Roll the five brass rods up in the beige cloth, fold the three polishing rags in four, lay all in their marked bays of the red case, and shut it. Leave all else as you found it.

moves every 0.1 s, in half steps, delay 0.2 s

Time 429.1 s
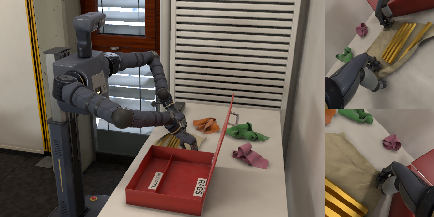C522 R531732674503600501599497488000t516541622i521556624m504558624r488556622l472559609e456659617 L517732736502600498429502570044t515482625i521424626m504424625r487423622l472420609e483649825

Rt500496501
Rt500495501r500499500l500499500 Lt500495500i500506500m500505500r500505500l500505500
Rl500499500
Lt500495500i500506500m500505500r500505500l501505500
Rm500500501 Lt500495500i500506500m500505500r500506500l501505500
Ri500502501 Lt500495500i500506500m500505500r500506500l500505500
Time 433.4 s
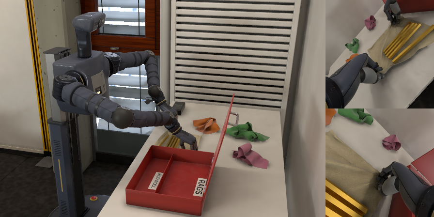C522 R531732674503600501599497488006t515537623i521558625m504558625r488553622l472555609e456659617 L508728741502600498415503553000t515460625i521449626m504451625r487453621l473451609e477650830

L490508503
hold
hold
hold
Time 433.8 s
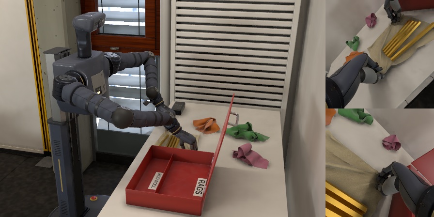C522 R531732674503600501599497488006t515537623i521558625m504558625r488553622l472555609e456659617 L506730742502600498413503550000t515460625i521449626m504451625r487453621l473451609e476651830

hold
R499496498
R497486499
R499476498
R500474500t500496500i500504500m500504500r500510500l500507500
R498484501r500508500
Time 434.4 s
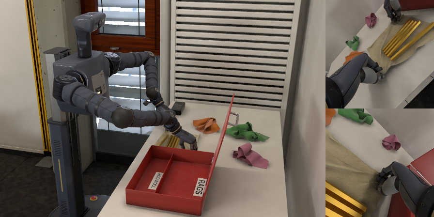C522 R531731674502600501599498488008t515535624i521558625m504558625r488553622l472555609e456658617 L506730742502600499413502550000t515460625i521449626m504451625r487453621l473451609e476651830

R498494501r500508500
Rl500505500
hold
Rt500496501i500504500m500504500r500505500l500507500
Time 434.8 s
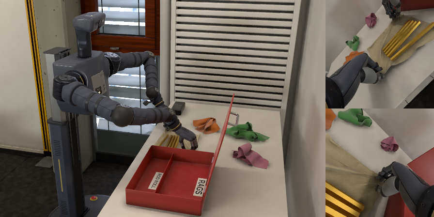C522 R531727674502600501599498488016t515532624i521562625m504562625r488561622l472561609e456656616 L506730742502600498413503550000t515460625i521449626m504451625r487453621l473451609e476651830

R493496500499500503500t500487501i500513500m500513500r500513500l500513500
R482490497499500505500t500480500i500520500m500516500r500520500l499519500
R469484495497500506500t500482500i500518500m500517500r500517500l500515500
R461484497496500509500m500511500r500511500l501508500
